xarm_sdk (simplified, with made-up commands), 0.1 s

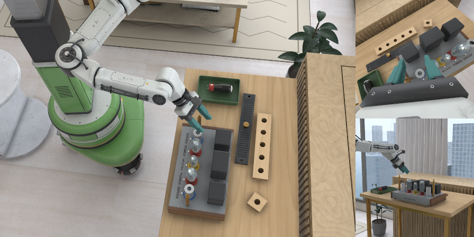R 545 -430 212, 57 -37 -73, -54 -84 0, 51. Base. Camera 469 -1087 1427, -1 49 -87, 100 -3 -3
arm.set_servo_cartesian([544.7, -430.0, 211.5, -180.0, -42.7, -32.7])
arm.set_gripper_position(458)
base.move(0.0, 0.0, 0.0)

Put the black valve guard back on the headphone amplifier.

arm.set_servo_cartesian([582.2, -399.7, 197.3, -180.2, -42.0, -39.0])
base.move(0.0, -0.1, 0.0)
